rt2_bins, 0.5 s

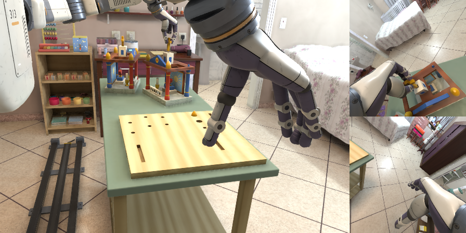R 484 -419 287, 0 0 -100, 100 0 0, 96, tips 15 -12 123, 21 106 124, 4 106 125, -13 107 122, -28 104 102. L 620 580 279, 1 1 -100, -95 -32 -1, 7, tips 15 -36 124, 24 -58 125, 6 -58 125, -10 -41 61, -21 -40 55. Base. Camera 294 -704 439, 26 89 -38, 96 -26 5

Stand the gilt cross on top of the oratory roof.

0 128 128 128 128 128 128 0 128 128 128 128 128 128 128 128 128 128 128 128 128 128 128 128 127 124 140 120 133 255 128 128 128 128 128 128 128 128 128 128 128 128 128 128 128 128 128 128
